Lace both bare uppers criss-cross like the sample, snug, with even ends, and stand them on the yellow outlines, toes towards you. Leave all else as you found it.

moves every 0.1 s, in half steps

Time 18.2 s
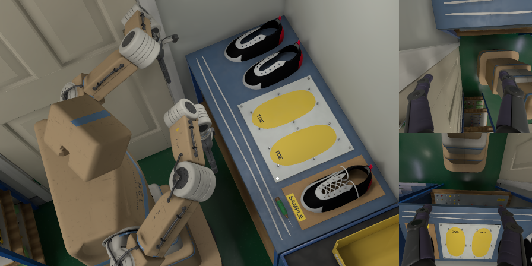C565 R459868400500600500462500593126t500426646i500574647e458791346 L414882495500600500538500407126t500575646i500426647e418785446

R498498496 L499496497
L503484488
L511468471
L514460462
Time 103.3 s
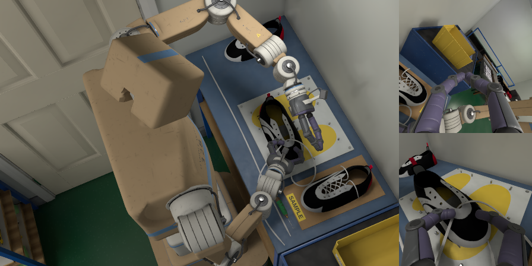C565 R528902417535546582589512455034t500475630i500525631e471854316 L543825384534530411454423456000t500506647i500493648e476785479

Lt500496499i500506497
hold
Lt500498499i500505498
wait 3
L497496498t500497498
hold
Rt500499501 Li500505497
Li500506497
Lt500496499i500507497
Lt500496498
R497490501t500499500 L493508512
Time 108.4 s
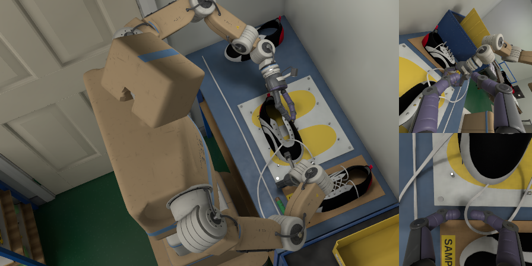C565 R529915389491597524593500536017t500483630i500516631e516834323 L528863425535530411454423456021t500519646i500482647e457804497

R498502499
Rt500505500i500495500
hold
hold
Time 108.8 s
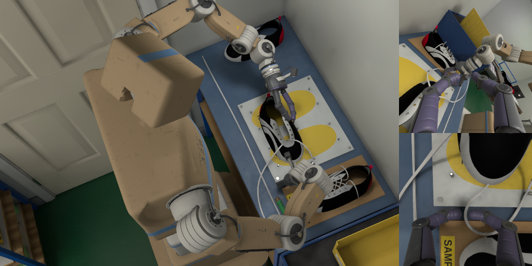C565 R529916389491597524593500537010t500486629i500513630e516834324 L528863425535530411454423456021t500519646i500482647e457804497

Rt500503501i500496501
Ri500496501
Rt500503501i500496501
Rt500503501i500496501
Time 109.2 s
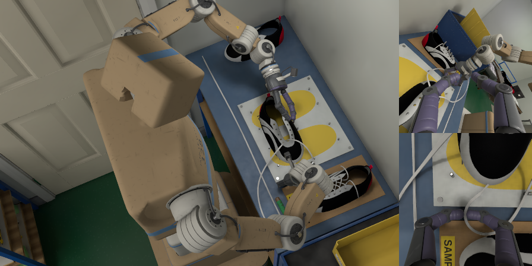C565 R529916389491597524593500537002t500490629i500509630e516834324 L528863425535530411454423456021t500519646i500482647e457804497

Rt500503500i500495500
Rt500503500i500495500
Rt500504500i500495500
Ri500495500
Rt500501499i500497498
Rt500503498i500493496
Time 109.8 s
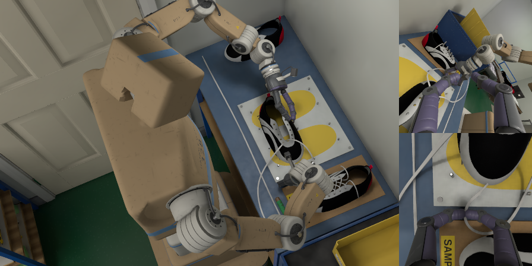C565 R529915389491597524593500537000t500492630i500506631e516834324 L528863425535530411454423456021t500519646i500482647e457804497

Rt500505496i500491494
R498500496t500505497
hold
Ri500492496
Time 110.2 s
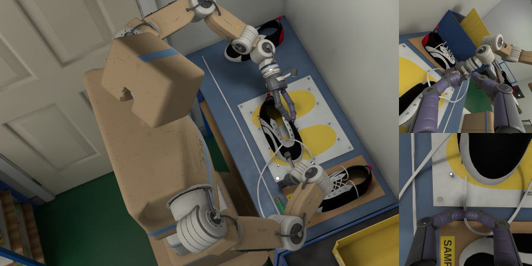C565 R529916389491597524593500537000t500493629i500505630e516834324 L528863425535530411454423456021t500519646i500482647e457804497

hold
R497500498
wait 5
R499476495
R501456491
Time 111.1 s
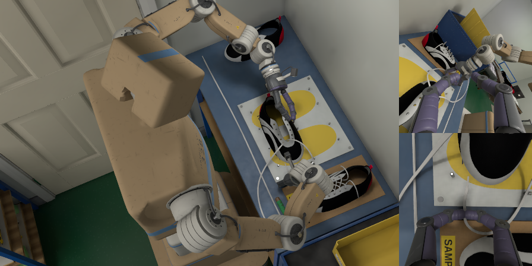C565 R529914388491597524593500537000t500493629i500504630e516834323 L528863425535530411454423456021t500519646i500482647e457804497

R502444492
R500448493e519480495
R499466495e518480497
Rt500504498i500493496e513486501
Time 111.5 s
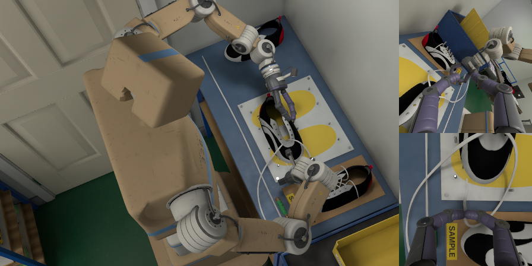C565 R530905387491597524593499536000t500493629i500504630e519831321 L528863425535530411454423456021t500519646i500482647e457804497

R497496498t500502499i500496498
hold
hold
hold
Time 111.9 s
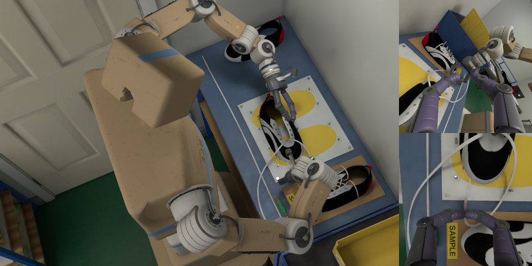C565 R530905387491597524593500536000t500492630i500505630e520830321 L528863425535530411454423456021t500519646i500482647e457804497

R495474511520526503500e499504460
R489452526538554502500
R484442530550566502500
R483444532553564505500i500495497
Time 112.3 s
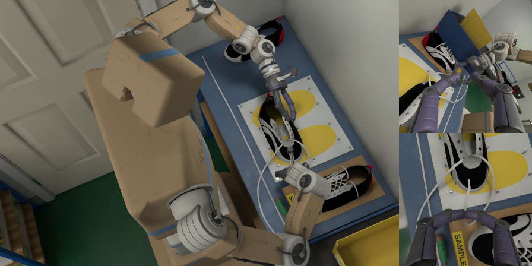C565 R529898392500589545600496508000t500492630i500505630e515834308 L528863425535530411454423456021t500519646i500482647e457804497

R484444535558564509500t500503498i500494497
R486446534560560513500t500504498i500494496
R487450532562554517500i500493496
R489454529566548522500t500505497i500492495
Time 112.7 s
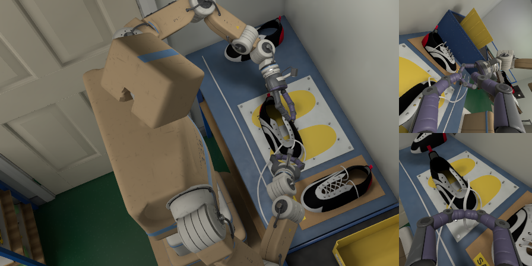C565 R526887401518566573594510467000t500492630i500504630e497844294 L528863425535530411454423456021t500519646i500482647e457804497

R493458526569544526500
R497460524571542529500
R500466523568538530500
R500472519564534530500
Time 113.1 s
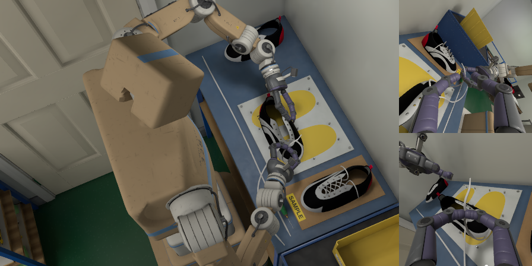C565 R526878407532532589577546456000t500492630i500504630e478850293 L528863425535530411454423456021t500519646i500482647e457804497

R500482512542522519500
hold
Rt500504498i500493496
Rt500502499i500496498
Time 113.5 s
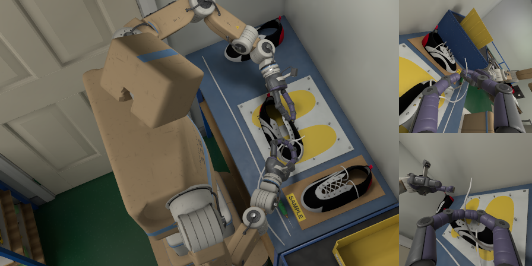C565 R526876408539518590568560459000t500492630i500504630e472852296 L528863425535530411454423456021t500519646i500482647e457804497

hold
hold
hold
hold
L506504478498498508500
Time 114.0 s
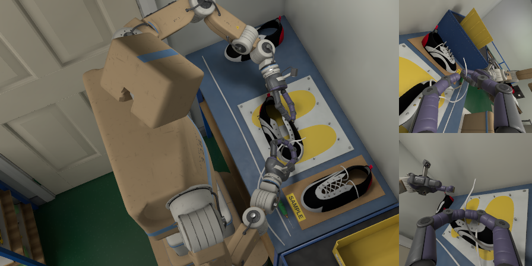C565 R526876408539518590568560459000t500492630i500504631e472852296 L528863425535530411454423456021t500519646i500482647e457804497

L515512456496496514500
R499498497 L519516442494494517500
L519516442494494517500
L512510461497494512500
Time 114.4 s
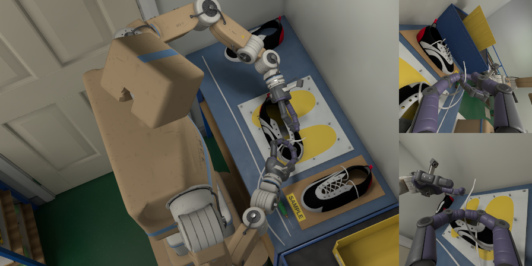C565 R526876408539518590568560459000t500492630i500504631e472852296 L531866415534530411464416458021t500519646i500482647e461808490

L504502482
hold
L498498499500500500500
hold
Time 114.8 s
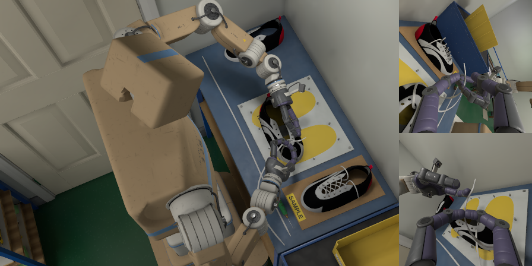C565 R526876408539518590568560459000t500492630i500504631e472852296 L532867413535531411467416458021t500519646i500482647e462809489

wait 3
L497496501
hold
L497498501
L497498501
hold
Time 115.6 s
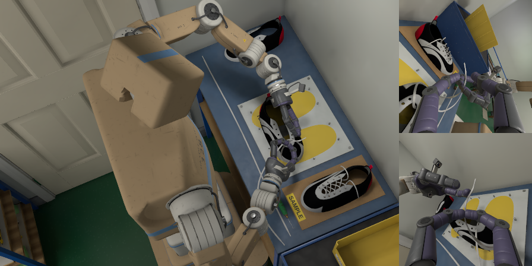C565 R526876408539518590568560459000t500492630i500504631e472852296 L532867413534531411467415458021t500519646i500482647e462809489

hold
L504502486
L508506472t500496500i500505500
L509506470
